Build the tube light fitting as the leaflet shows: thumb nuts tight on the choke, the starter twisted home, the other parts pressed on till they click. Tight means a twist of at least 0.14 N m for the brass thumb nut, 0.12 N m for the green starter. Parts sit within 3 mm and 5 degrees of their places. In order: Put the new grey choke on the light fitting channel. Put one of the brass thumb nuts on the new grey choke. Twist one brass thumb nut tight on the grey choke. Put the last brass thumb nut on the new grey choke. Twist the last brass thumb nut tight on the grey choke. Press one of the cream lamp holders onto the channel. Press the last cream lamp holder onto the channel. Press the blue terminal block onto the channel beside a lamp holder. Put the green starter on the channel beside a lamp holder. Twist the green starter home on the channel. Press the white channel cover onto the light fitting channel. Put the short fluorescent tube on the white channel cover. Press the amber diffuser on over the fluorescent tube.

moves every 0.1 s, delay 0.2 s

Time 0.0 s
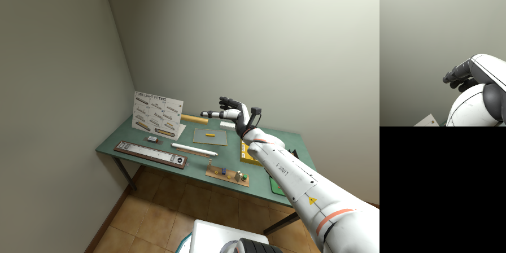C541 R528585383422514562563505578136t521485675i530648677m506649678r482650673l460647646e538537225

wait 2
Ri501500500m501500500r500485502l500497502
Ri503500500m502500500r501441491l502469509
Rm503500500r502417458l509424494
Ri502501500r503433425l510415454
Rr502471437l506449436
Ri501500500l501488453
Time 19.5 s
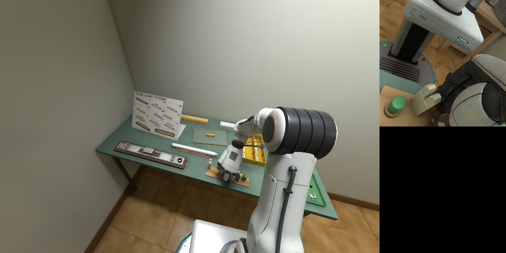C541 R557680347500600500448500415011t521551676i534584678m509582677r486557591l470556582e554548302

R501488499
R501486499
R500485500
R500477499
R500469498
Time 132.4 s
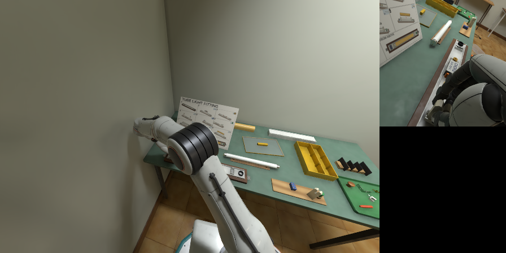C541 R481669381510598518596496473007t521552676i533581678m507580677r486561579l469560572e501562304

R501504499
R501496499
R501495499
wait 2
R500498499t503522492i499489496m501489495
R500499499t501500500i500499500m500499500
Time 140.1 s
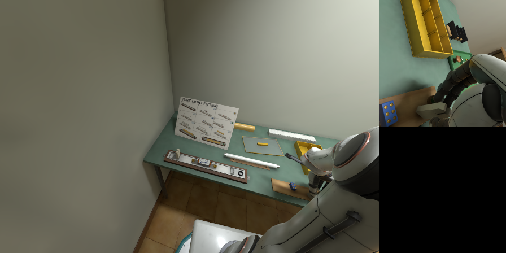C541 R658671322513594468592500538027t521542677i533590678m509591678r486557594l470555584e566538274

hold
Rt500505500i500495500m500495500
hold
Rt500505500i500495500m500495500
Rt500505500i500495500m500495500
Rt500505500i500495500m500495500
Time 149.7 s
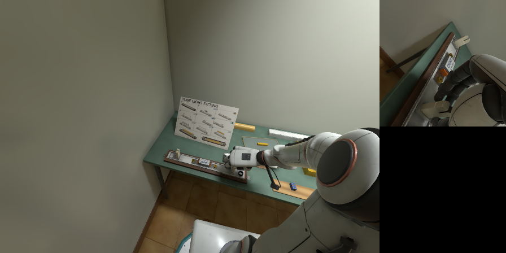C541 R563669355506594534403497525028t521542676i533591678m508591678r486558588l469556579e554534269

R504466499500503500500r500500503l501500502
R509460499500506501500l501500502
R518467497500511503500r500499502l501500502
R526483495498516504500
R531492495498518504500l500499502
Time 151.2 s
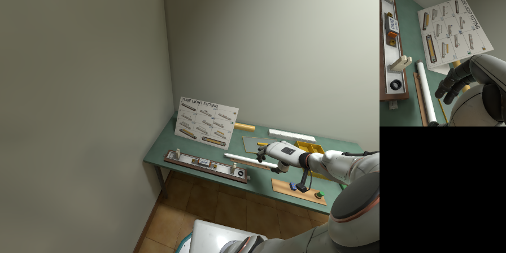C541 R602649347513597522449487585046t522533676i534600678m509600678r486557594l469555585e547532255

R533501491498518503500
R533502491497519503500
R533504491496519503500
R532505492496518504500
R532506491496517504500
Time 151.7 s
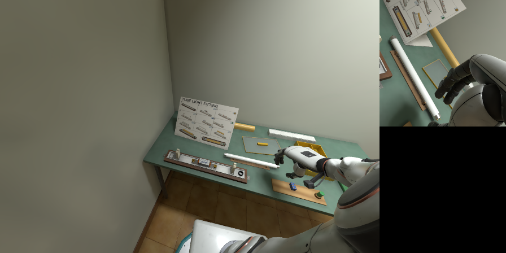C541 R620650342512598513483489598046t522533676i534600678m509600678r486557594l469555585e549532257

R531508491496517504500
R530510491496518505500
R527515492496516505500
R524520493496514504500
R514520495497508502500
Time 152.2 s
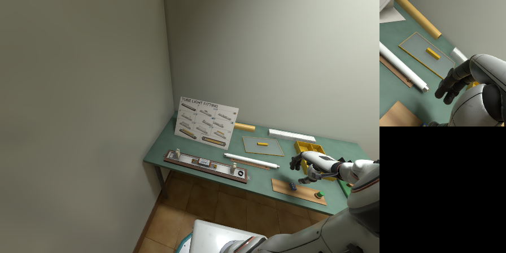C541 R638656336502600503519497598046t522533676i534600678m509600678r486557594l469555585e560534262

R505515498498503500500
R500509499
R499503500500500499500
hold
hold
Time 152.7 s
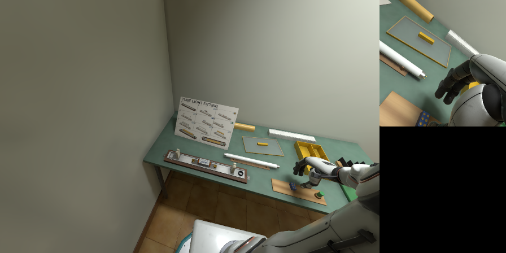C541 R642663334500600500527500596046t522533676i534600678m509600678r486557594l469555585e565536264

R499512498500498500500
R498524497501497500500
R498530497501497500500
R499528498
R499523498500499500500
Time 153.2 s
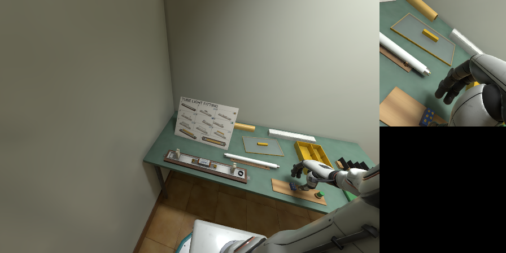C541 R641669334500600500524500597046t522533676i534600678m509600678r486557594l469555585e568537265

R499515499
R499507499500500499500
hold
hold
hold
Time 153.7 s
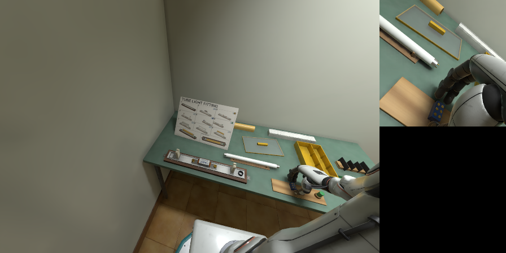C541 R641678333500600500522500597046t522533676i534600678m509600678r486557594l469555585e575539268

Rt500501501i500497500m500497500
Rt500507501i500492500m500492500
Rt500511500i500488500m500489500
Rt500502500i499499500m500499500
Rt500505498i499498499m500498499r500500498l501501498
Rt501511497i499496498m500497498r500500496l501501496
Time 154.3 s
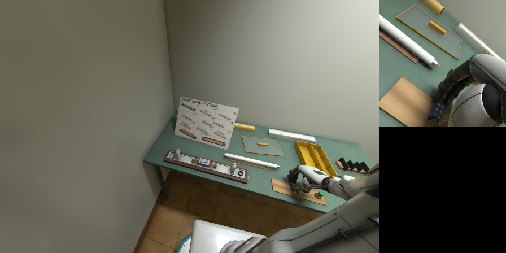C541 R641678333500600500522500597033t522538677i534593678m509593678r486557594l469555585e575539268

R500499500t501512497i499494498m500494498r500500496
R500493500r500500496l501501496
R498486501500499500500r500500496l501501496
R489476505501494498500r500500496
R479470510502489497500r499501496l500501497
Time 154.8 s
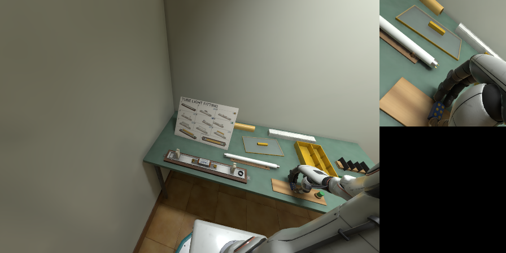C541 R641676333500600500522500597031t522540676i533593677m509592677r486557588l470557580e573538267

R472473513503484496500r499501496l500501497
R468480514503482496500
R466485515502482497500t500511498r500501497l500501497
R465486516502481497500
R465488516502481497500
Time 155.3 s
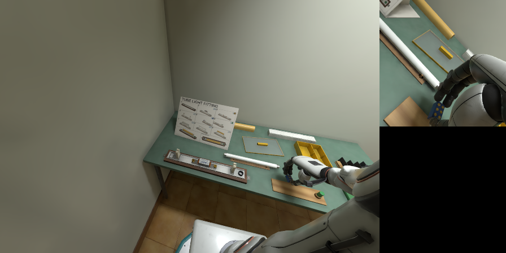C541 R630664339506600505500495600031t522540676i533593677m509592677r486558583l470558575e563535264

R464490515502481498500i500495499m499495498r500502498l500501499
R464491514503481498500
R464491515503481498500
R464491515502481498500r499502499
R464492514502481498500
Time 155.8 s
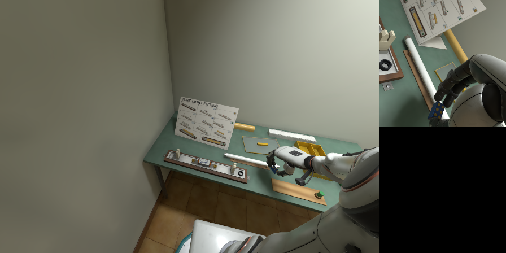C541 R612658348511599511465493593031t521540676i534592677m509592677r486560580l469560572e556533262

R464493514502481499500
R463492514502481499500
R463492514502481499500
R463493513502481499500
R463494513502481499500
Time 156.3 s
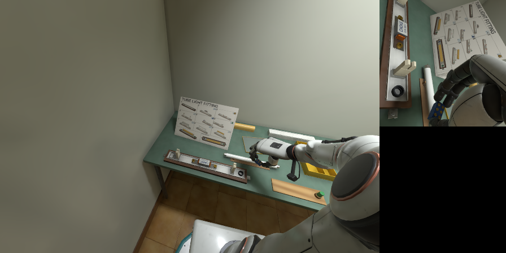C541 R592653356511598518434493575031t521540676i534592678m509592677r485561579l469560572e552533262

R462494513502481499500
R462494513501481499500
R462494513501481499500
R462494513501481500500
R461494512501480500500
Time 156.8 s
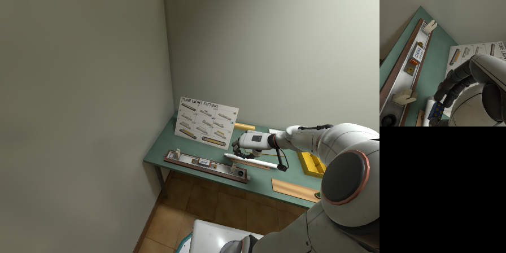C541 R571650364508597523411496546031t521540676i534592678m509592677r485561579l469560572e551533264

R460494512501480499500
R460494512500481499500
R460495512500481500500
R460495512500481500500
R459495511500481500500
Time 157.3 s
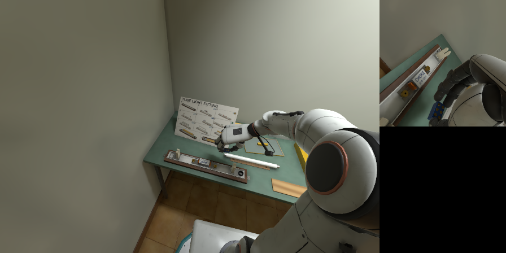C541 R547646371502597526400500508031t521540676i534592678m509592677r485561579l469560572e550534272

R459495511500481499500
R458496511499481499500
R458497510499481499500
R458497510499481499500
R458497509499482499500
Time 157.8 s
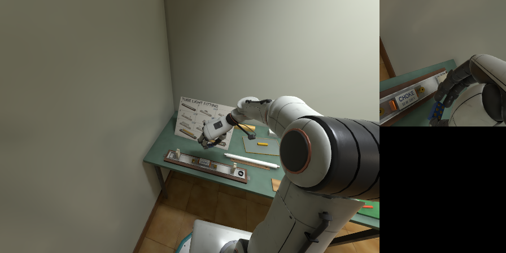C541 R527644377496597524403503475031t521540676i534592678m509592677r485561579l469560572e548537281

R457498509498482499500
R457499508498481499500
R458501508498481499500
R459502506498482498500
R459504505497482498500
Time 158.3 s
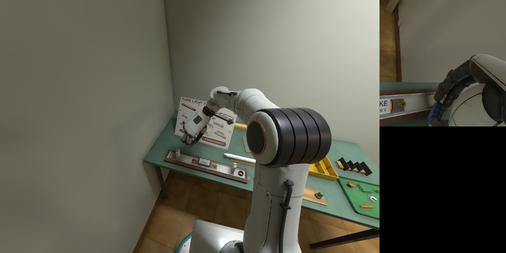C541 R503643382492598519419505442031t521540676i534592678m509592677r485561579l469560572e540543296

R459506505497482497500
R460511504497482497500
R464516502497483497500
R469525500496483496500
R476534498496484496500
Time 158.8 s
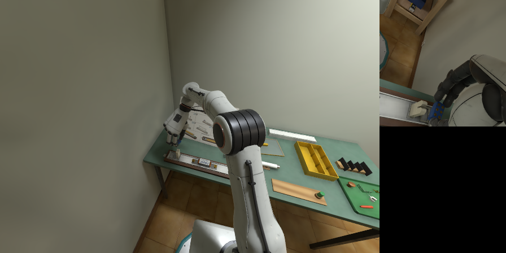C541 R480646385493599510444505417031t521540676i534592678m509592677r485561579l469560572e527557312

R486541497496487496500
R495541497496491496500
R500530498498495498500
R501517498
R501505499
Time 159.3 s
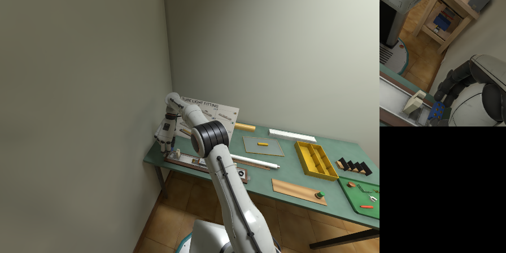C541 R470665384500600500469500405031t521540676i534592678m509592677r485561579l469560572e515577324

R501501499
hold
hold
hold
hold
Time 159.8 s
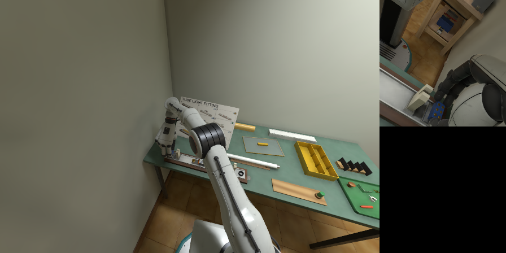C541 R470670384500600500470500404031t521540676i534592678m509592677r485561579l469560572e514579325

R501498499
R501498498
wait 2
R501499499
hold
R502501499499499500500
R502505499499498499500
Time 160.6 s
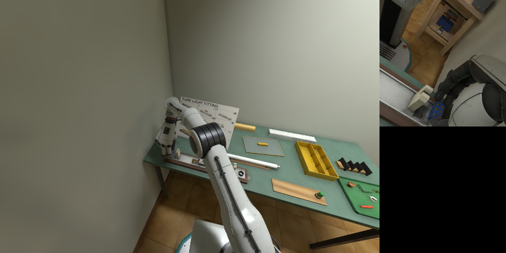C541 R470670384500600500470500404031t521540676i534592678m509592677r485561579l469560572e514579325

R502508499500498498500
R501507499
R501505499
R501505499
R501504499
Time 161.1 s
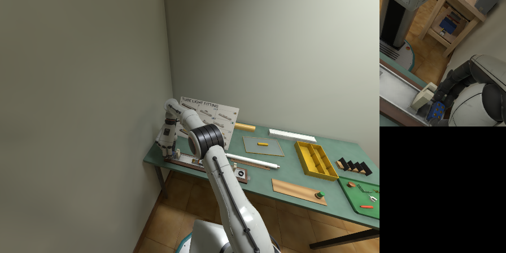C541 R471673384502600499473500404031t521540676i534592678m509592677r485561579l469560572e513581326

R501502499
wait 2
Rt501508498i499496499m500496499
Rt500503500i500499500m500499500
Rt500499500i500501500m500501500
Rt500499500i500501500m500501500
Rt500498500i500502500m500502500
